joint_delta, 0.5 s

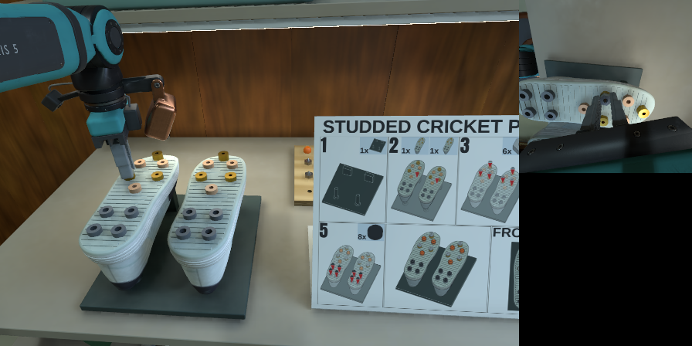R joints 17 -16 115 0 81 72, 470 -124 162, 0 0 -100, 100 1 0, 17. Base. Camera -83 -265 478, 82 -15 -55, -21 -98 -5

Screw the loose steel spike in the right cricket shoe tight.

R500500498499502580494 B500500500
